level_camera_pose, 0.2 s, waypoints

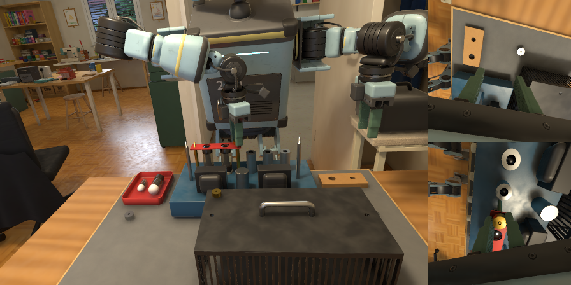R 37 330 737, 0 100 0, 31 0 -95, 20. L 354 281 630, 0 100 0, -12 0 -99, 50. Base. Camera 691, -4 41 91, 100 9 0
R509583434500600500531500405020 L588570407500600500488500401050 B500500500

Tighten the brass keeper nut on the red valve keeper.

R509582434500600500566500425030 L588570407501600499490499401050 B501500500
